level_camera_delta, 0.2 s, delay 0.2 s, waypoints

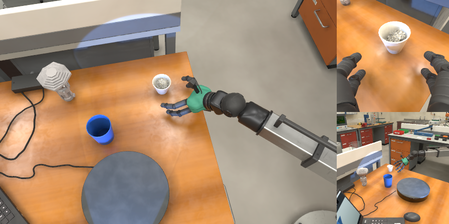R 25 908 484, -66 60 45, 57 0 82, 115, tips 19 -66 147, 18 65 147, -18 65 147, -18 -64 146. Camera 946, -1 91 42, 100 1 0

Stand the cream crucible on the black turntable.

R501501506500500500499t500500500i500500499m500500500r500500500
